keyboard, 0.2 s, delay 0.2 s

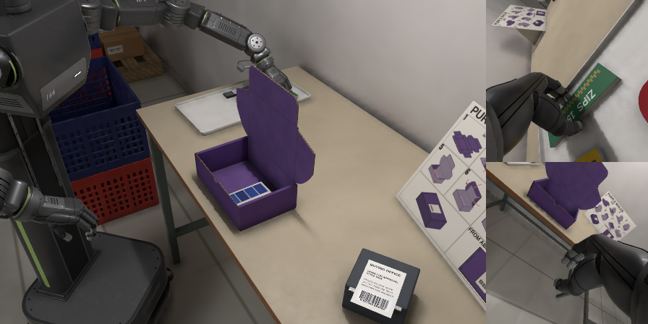R -354 654 640, 9 100 3, 91 -9 39, 26, tips 13 20 104, 18 59 106, 4 58 105, -11 59 102, -23 61 92. L 100 785 1400, 22 97 10, -52 4 85, 38, tips 12 -12 104, 18 -63 105, 3 -62 106, -11 -60 102, -23 -63 92. Base. Camera 802, -2 60 80, 100 3 0

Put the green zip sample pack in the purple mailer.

R> x1 L> a25 r30 s19 q5 x18 thumb 0 -3 -1 index -1 3 -1 middle 0 1 0 ring 0 1 0
